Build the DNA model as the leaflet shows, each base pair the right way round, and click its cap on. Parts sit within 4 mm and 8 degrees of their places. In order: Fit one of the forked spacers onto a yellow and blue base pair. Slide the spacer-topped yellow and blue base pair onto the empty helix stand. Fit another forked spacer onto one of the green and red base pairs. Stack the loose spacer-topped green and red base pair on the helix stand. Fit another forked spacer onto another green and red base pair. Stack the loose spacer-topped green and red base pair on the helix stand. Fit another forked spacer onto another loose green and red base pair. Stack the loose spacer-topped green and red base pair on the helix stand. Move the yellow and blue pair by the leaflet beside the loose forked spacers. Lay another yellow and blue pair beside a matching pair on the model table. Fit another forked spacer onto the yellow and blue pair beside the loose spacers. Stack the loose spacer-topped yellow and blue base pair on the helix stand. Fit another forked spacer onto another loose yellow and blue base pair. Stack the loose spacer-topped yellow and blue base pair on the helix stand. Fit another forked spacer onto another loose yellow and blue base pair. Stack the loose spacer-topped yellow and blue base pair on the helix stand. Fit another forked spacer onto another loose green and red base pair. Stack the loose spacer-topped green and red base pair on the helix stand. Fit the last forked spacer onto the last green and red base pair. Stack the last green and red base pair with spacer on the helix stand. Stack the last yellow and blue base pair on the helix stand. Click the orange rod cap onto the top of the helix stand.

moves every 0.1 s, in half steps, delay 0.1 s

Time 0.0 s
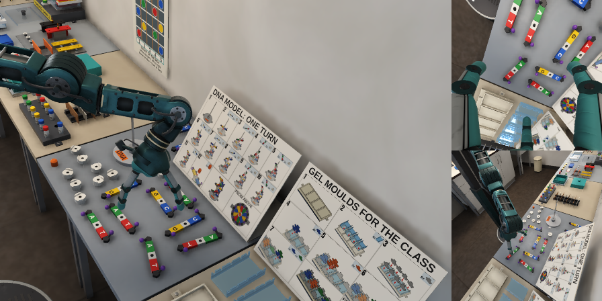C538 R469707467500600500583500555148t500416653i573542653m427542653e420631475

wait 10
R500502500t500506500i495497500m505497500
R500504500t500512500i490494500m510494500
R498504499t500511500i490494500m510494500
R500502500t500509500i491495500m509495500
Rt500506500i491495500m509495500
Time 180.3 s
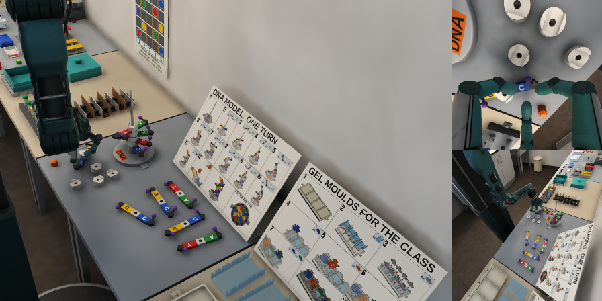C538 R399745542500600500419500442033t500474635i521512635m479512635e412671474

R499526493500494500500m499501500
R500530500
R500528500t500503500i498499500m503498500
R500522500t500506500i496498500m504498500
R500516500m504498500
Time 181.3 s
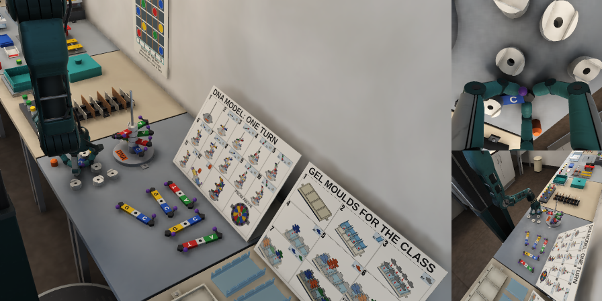C538 R399754540500600500422500437025t500479637i517510636m480511637e412671474

Ri496498500
Ri496498500
Ri496498500
Ri496497500
Ri495497500
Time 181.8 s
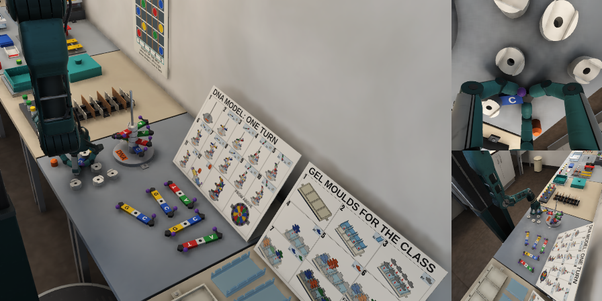C538 R399754540500600500422500437024t500477637i511507637m480512637e412671474

Rt500503499i499499498m502499499
Rt500505498i498499497m504497498
R500492500i498499497m505497497
R499486498500498500500i497498497
R499482498503496500500
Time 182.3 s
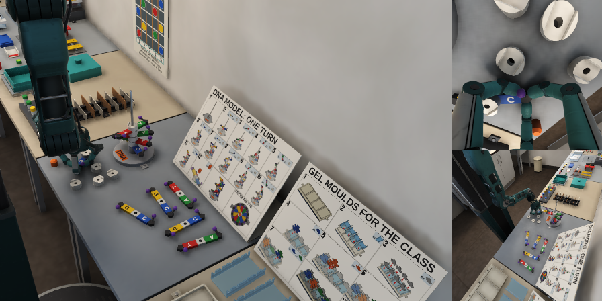C538 R399753540500600500422500437020t500479636i510506636m481511636e412671474

R499484498
R499488498i497498498
hold
R500500500
hold
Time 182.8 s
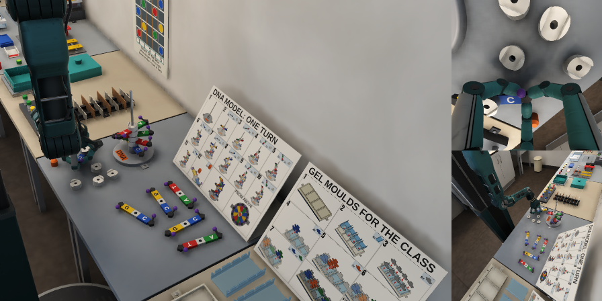C538 R398750540500600501424501435019t500479636i509505635m481511636e413671472

hold
hold
R500492500
R500482500
R503466500
R506452501500498500500
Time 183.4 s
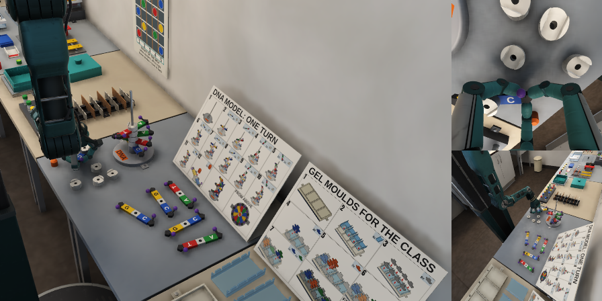C538 R398748540500600501424501435019t500479636i509505635m481511636e414671472

R517438504500496500500
R529430507500494500500
R540420508500494500500t500503498i496498498m505498498
R547410510500492500500m506497498
R553404511500490500500t500504498i495497497m506497497
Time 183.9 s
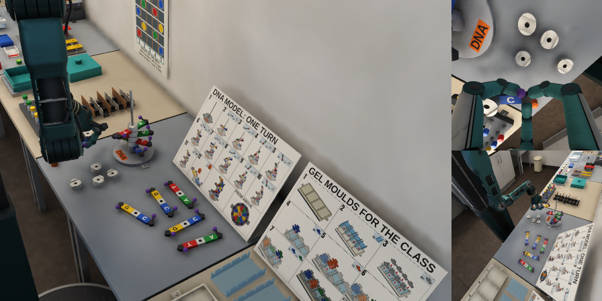C538 R404732541500600501426501433019t500479636i509505635m481511636e415670467

R554404512500490497500
R554404512500492497500
R557402512500492500500
R560406513500490500500
R561410514499490498500
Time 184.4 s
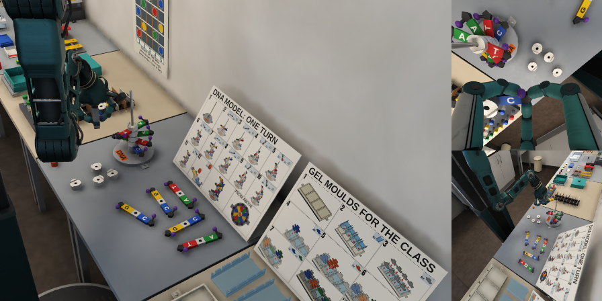C538 R418707544499600502431501427018t500480636i509505636m481511636e413671468

R563420513499492498500
R561432511499494498500
R559450511499494498500
R554468512
R545486510500498500500
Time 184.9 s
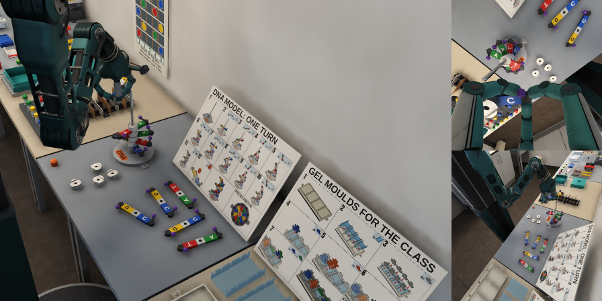C538 R433688547500600501437501422018t500480636i509505636m481511636e414671481

R532498504
R517506502502500499500t500502499i497499499m504499498
R507510502m504499498
R501510502m504499498
R500504500i497499498m504499498
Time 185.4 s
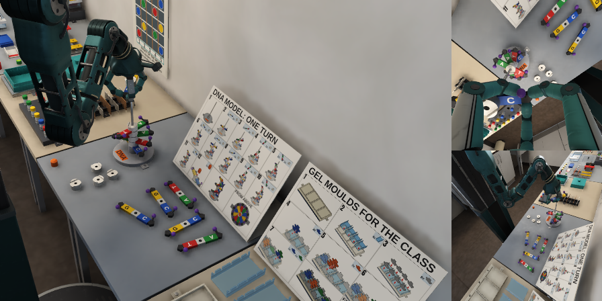C538 R441687549500600501438501422019t500480636i509505636m481511636e415670484

Rm504499498
Rm505499498
Rm505499498
Rm505499497
Rm505499497
Rm505499498
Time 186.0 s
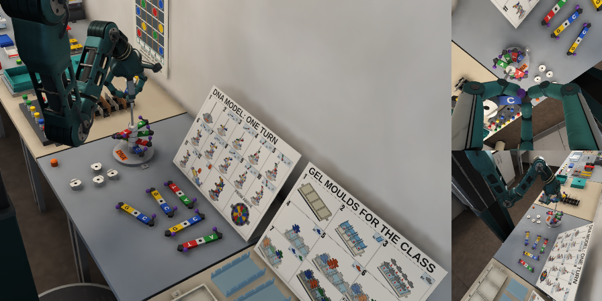C538 R441688549500600502438501422019t500480636i509505636m481511636e415670484

Rm504499498
Rt500502498m504499498
R500500500m505499498
R499504498498500501500m505499498
R497506500497500505500m505499498
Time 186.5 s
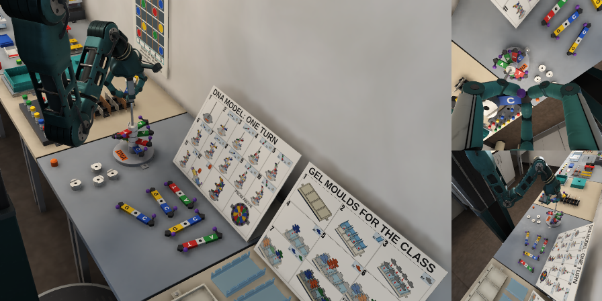C538 R441688549500600501438501422019t500480635i509505636m481511636e415670484

R497510500495500507500m505499498
R497510500497500505500m505499498
R499512498t500502499m505499498
R500510500m505499498
R500508500m505499498
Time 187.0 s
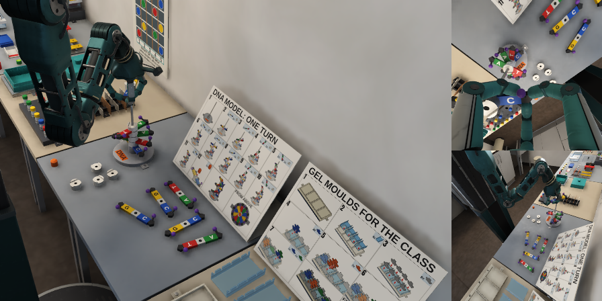C538 R440691549496600499438497422019t500479635i509505636m481511636e415670484

R500506500m505499498
Rm505499498
Rm505499498
Rm505499498
Rm505499498
Rm505499498
R500506500m505499498
R500512500i497498498m505499498
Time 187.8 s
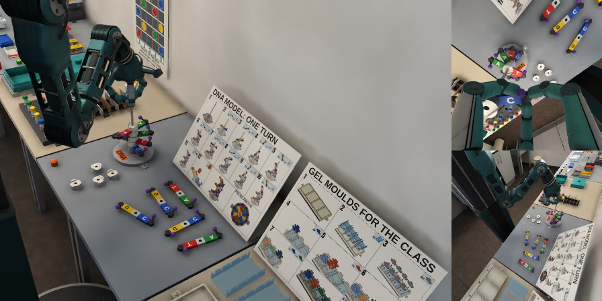C538 R440692549496600499438497422019t500479636i509505636m481511636e415670483

R499518498m505499498
R500520500m505499498
R500528500500498500500m505499498
R500540500m505499498
R502556499500496500500m505499498
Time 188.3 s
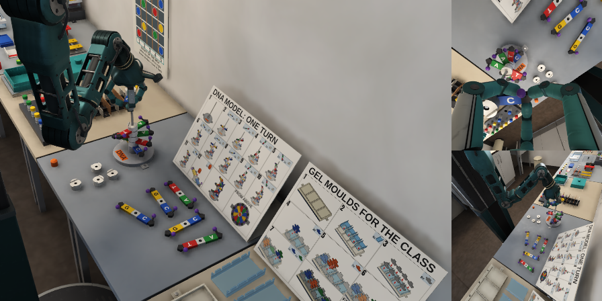C538 R440697549496600499438497422019t500479636i509505636m481511636e414671481

R503570500500496500500m505500498
R503576500500496500500i496498498m505499498
R502576499500496500500t500503498i496498497m506499497
R503566500500496500500i495498497m507499497
R503554500500496500500t500504498m507498496
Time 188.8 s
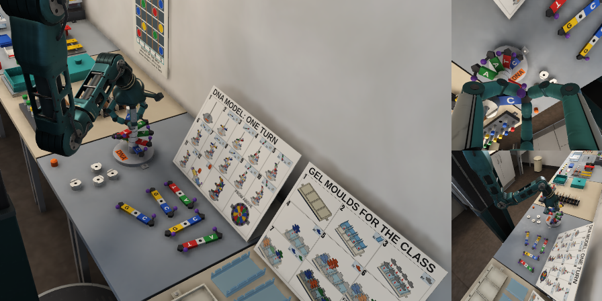C538 R440714549496600497441496420019t500479636i509505636m481511636e412671475

R500536500m507499496
R500520500497500500500t500503499i496498498m505499498
R500508500t500501499i499499499m502500499
Rt500499500i501500500m499500500
Rt500498500i501501500m499501500
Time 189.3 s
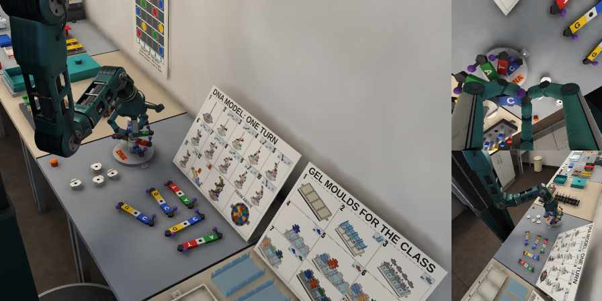C538 R441723549496600496442494419019t500480636i509505636m481511636e412671474

Rt500498500i502501500m498501500
Rt500497500i502501500m498501500
Rt500494500i507504500m495503500
Rt500491500i515508500m492504502
Rt500493501m494503501
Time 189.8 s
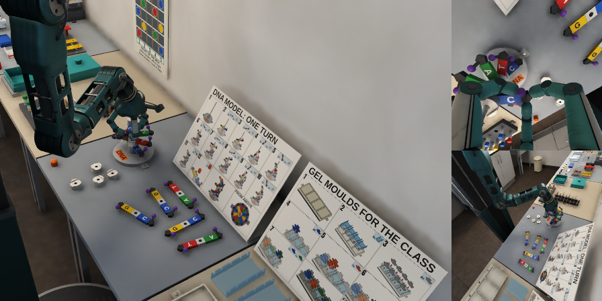C538 R441723549496600496442494419027t500475636i513507636m478513636e412671474

Rt500498500m498501500
hold
Rt500501500i502501501
hold
hold
R500488500t500499500i501501500m499500500
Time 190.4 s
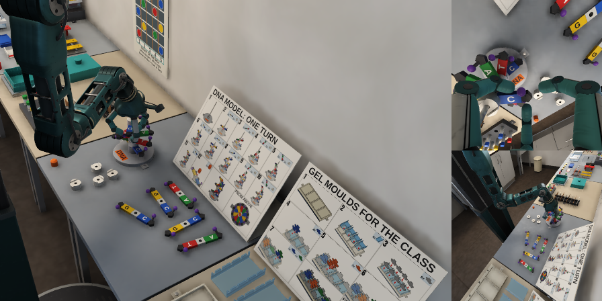C538 R441723548496600496442494419044t500470636i526515637m473515636e412671474

R500476500
R500466500
R499464493
R501474476
R500486459500502500500
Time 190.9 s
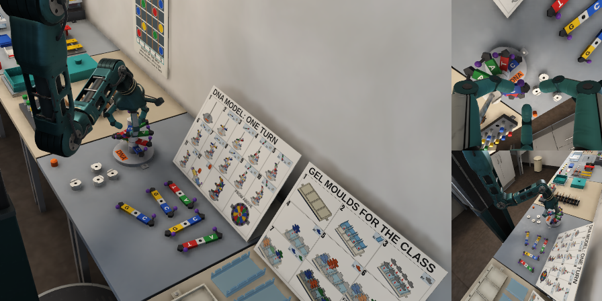C538 R441716548496600496442495419046t500469636i527516637m473516637e412671475

R494496453500510500500
R483504454500522500500
R466518458500536497500
R451534463500546497500
R436556473500554497500
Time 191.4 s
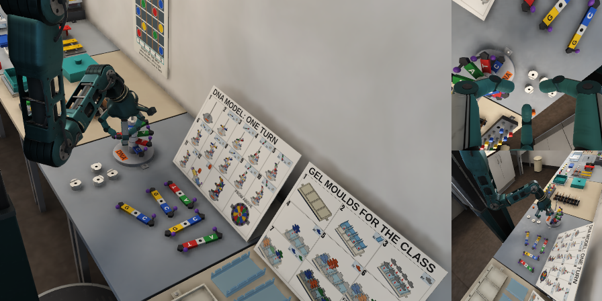C538 R436717536497600497427496431046t500469636i527516637m473516637e409670464

R428574485502556496500
R427584503502554496500
R433584519503548497500
R443574532503538497500
R454560533502526499500
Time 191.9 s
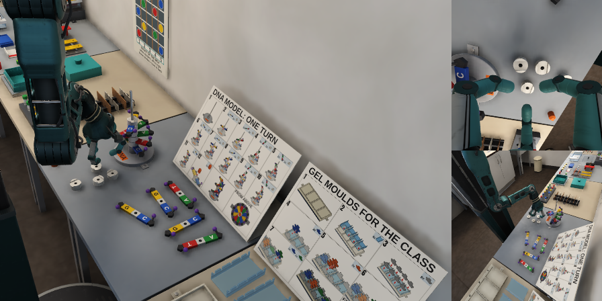C538 R419737535499600500405499470046t500469636i527516637m473516637e414670464

R471542524500516500500
R486530511
R496516501
hold
hold
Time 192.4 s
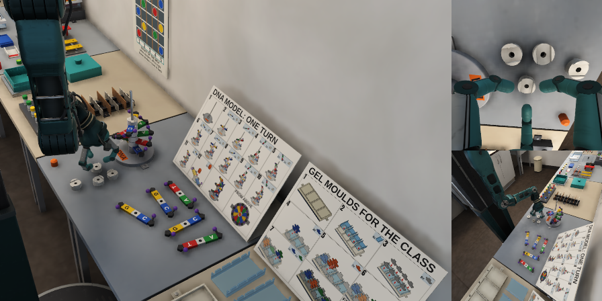C538 R413745539500600500402500479046t500469636i527516637m473516637e412671474

R501500502500502500500
hold
hold
hold
R500510500
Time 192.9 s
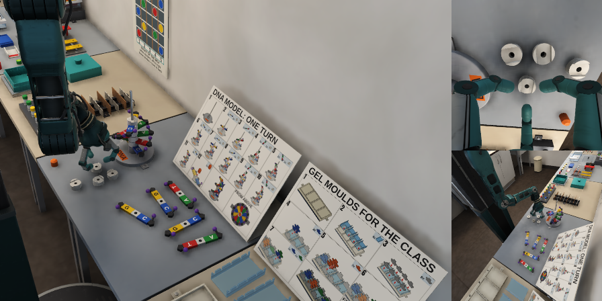C538 R413745540500600500402500480046t500469636i527516637m473516637e412671474

R500520500
R498528501
R498528501t500501500i497499500m502499500
R500524500t500504500i496497500m504497500
R501516502
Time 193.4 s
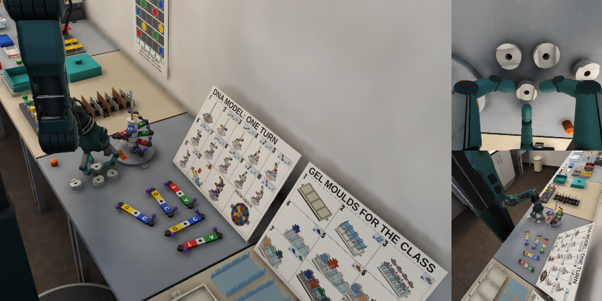C538 R413751540500600500402500480044t500469636i526515637m474515636e412671476

R500508500t500505500i496497500m504497500
R500502500t500504500i496497500m504497500
Rt500504500i496497500m504497500
Rt500503500i496497500m504497500
Rt500500501i499500500m502499500
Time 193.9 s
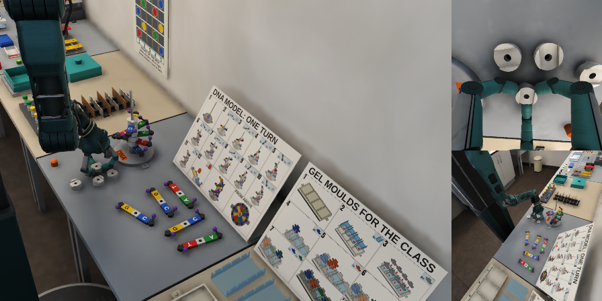C538 R413753540500600500402500480030t500476637i520512637m480512637e412671477

Rt500500499i497498498m503499498
Rt500502497i495497496m505497496
Rt500504496i493496495m507496495
R500498500t500504498
R500488500t500503499i494496497m506497497
R502476499
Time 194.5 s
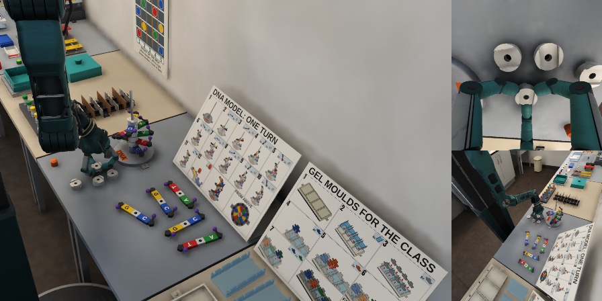C538 R413753540500600500402500480028t500477635i519511635m481511635e412671477

R503466497
R509460495500502500500
R524470485500506500500
R544486474500512500500
R566496464500520500500
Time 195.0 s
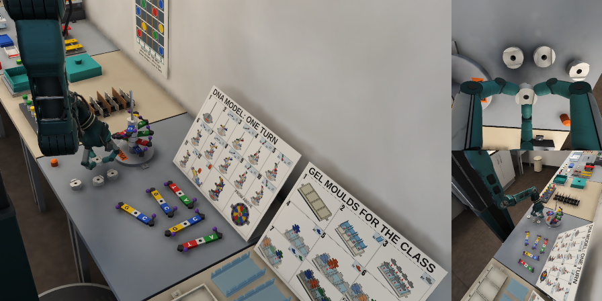C538 R416745538500600500402500482028t500477635i519511636m481511636e413671473

R583500452500524500500
R593502446500526500500
R596502444500528500500
R598502442499528498500
R598502442500528497500
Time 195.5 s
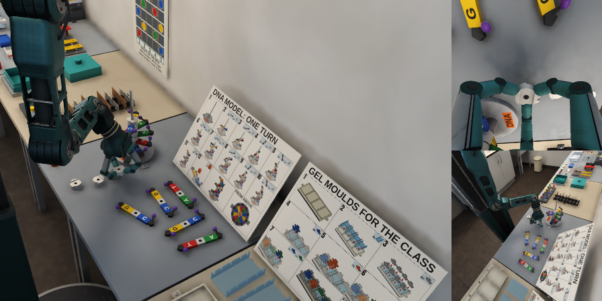C538 R437745527499600500400499503028t500477635i519511636m481511636e411670464

R599502444500528497500
R599502444500530497500
R599502444499530498500
R599500444499528498500
R599500444499528498500
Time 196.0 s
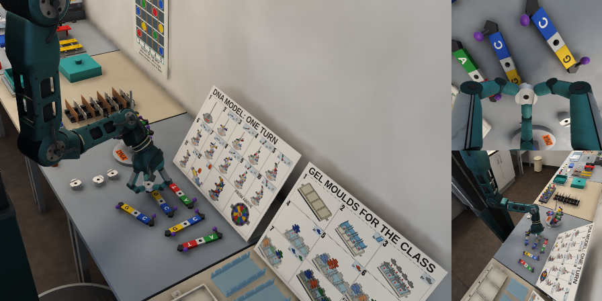C538 R462745512499600501404499528028t500477635i519511636m481511636e406670466

R599502444499528498500
R600502445499528498500
R600500445497528497500
R591500450497526497500
R576500457499522498500
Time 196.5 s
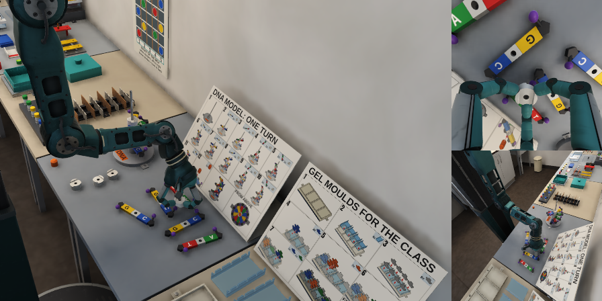C538 R487745497499600501414499551028t500477635i519511636m481511636e416671476

R555500470499516498500
R534498482499510498500
R515498493
R503500497
R500500500i495496497m505495497
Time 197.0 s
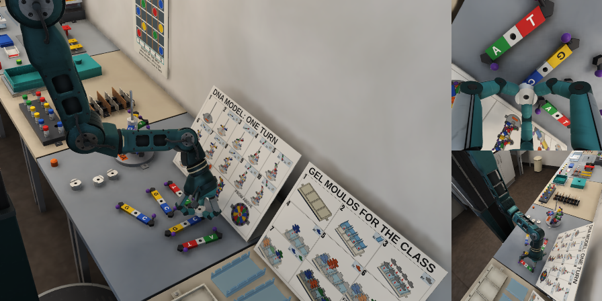C538 R500745490500600500421500562028t500477635i519511636m481511636e426670479

Ri495496497m505495497
Ri495496497m505495497 B499500500
Ri495496497m505495497 B491500500
Ri495496497m505495497 B478500500
Ri495496497m505495497 B468500500
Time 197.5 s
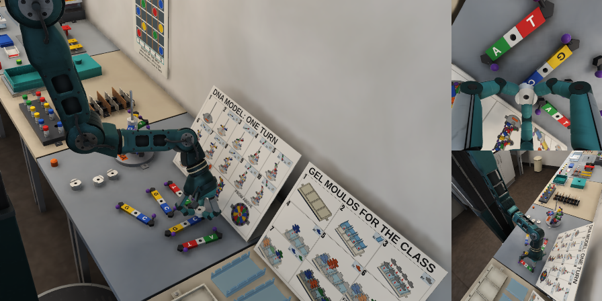C538 R499746490500600500421500562028t500477635i519511636m481511636e425670479

Ri495496497m505495497 B470500500
Ri495496497m505495497 B483500500
Ri495496497m505495497
Ri495496497m505495497
Ri495495497m505495497
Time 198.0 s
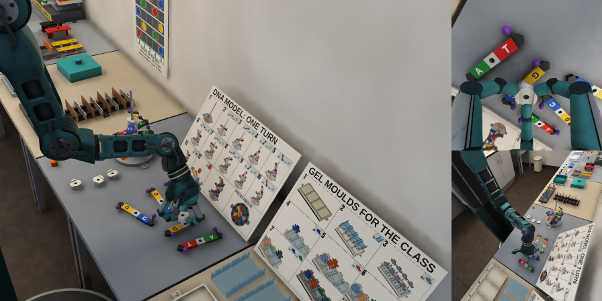C538 R488744482501600500421500562028t500477635i519511636m481511636e416670473

Ri495495497m505495497
Ri495495497m505495497
Ri495495497m505495497
Ri495495497m505495497
Ri495495497m505495497
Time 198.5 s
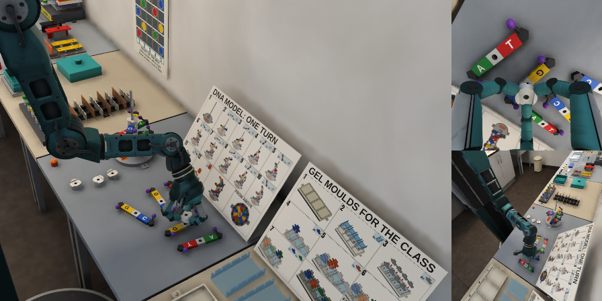C538 R490745484500600500421500562028t500477635i519511636m481511636e417670473

Ri495495497m505495497
Ri495495497m505495496
Ri495495497m505495496
R499498498i495495497m505495497
Ri495495497m505495497
